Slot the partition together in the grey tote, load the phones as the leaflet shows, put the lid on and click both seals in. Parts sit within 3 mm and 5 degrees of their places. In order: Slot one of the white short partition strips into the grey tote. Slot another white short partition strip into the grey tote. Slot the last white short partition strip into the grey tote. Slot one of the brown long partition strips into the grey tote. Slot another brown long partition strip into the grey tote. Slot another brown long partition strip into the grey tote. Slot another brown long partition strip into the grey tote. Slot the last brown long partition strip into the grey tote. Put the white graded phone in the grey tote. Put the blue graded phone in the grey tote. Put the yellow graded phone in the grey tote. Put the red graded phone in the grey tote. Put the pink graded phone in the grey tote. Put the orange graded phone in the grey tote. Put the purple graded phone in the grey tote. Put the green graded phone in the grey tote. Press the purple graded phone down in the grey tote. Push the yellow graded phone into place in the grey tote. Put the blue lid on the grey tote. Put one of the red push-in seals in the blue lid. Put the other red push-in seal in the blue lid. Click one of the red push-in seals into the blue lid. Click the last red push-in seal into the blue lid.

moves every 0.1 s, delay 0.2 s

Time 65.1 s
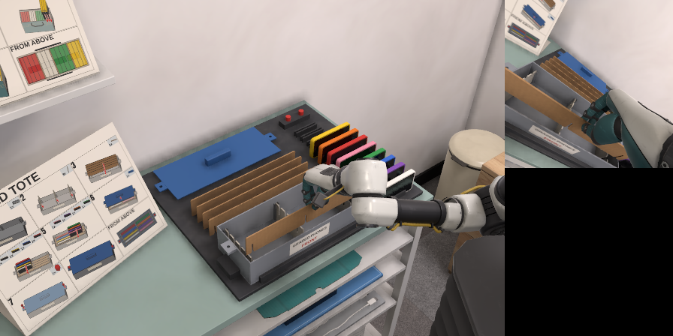C542 R531742488492599513444484581000t515542623i524553626m506553625r490543556l478542551e625724464

R500505499
hold
hold
R499499499
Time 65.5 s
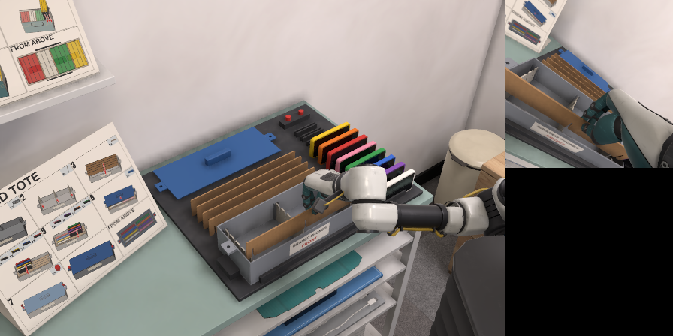C542 R531746488492599513444484581000t515542623i524553626m506553625r490543556l478542551e626724463

hold
R499500499
R499503498
R499506498500499500500
R499509498
R500510499
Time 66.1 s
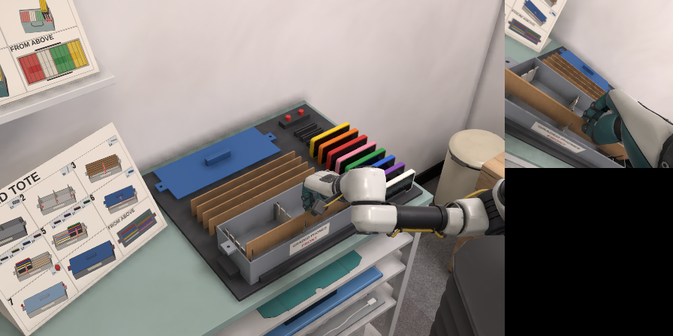C542 R531747488491599513444484581000t515542623i524553626m506553625r490543556l478542551e626724463

R500512499
R500513499
R499513499
R500510499
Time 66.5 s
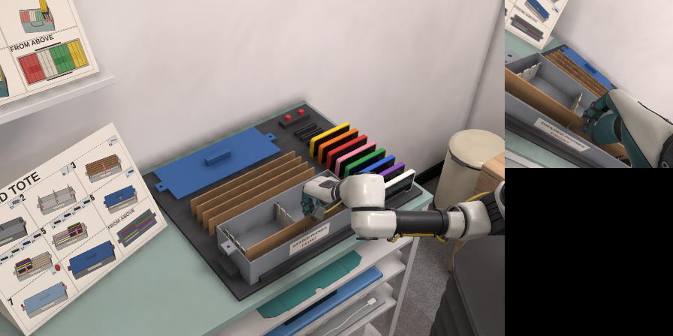C542 R531751488491599513443484581000t515542623i524553626m506553625r490543556l478542551e628724461

R500505499
hold
hold
hold
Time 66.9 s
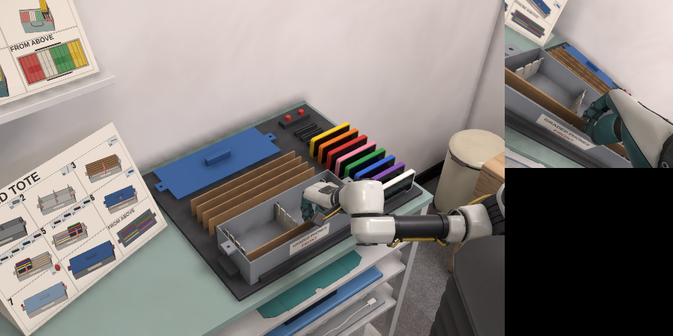C542 R531755488491599513443484581000t515542623i524553626m506553625r490543556l478542551e628725460

hold
hold
R499498500
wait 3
Rt505530484i495481491m499485491
Rt501511496i499493497m500494497
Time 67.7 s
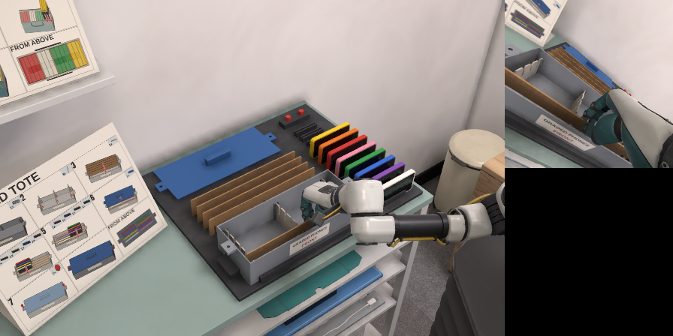C542 R531755488491599513443484581000t515542623i524553626m506553625r490543556l478542551e628725460

Rt500499500i499501500m499501500
Rt499497500i499503500m499503500
Rt500497500i500504500m500504500
Rt500497500i500503500m500503500
